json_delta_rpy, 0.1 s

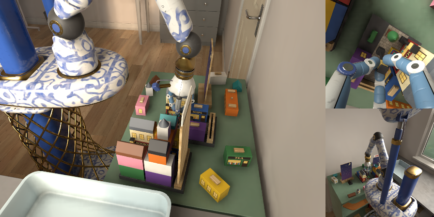R 435 -103 114, -9 2 -100, 17 99 0, 8, tips 0 -8 146, 13 7 147, -12 7 147. Base. Camera 434 -728 649, -7 76 -65, 100 8 -1

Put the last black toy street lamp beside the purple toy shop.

{"arm": {"position": {"x": 0.2, "y": 0.2, "z": -0.5}, "grip": 0.00}}
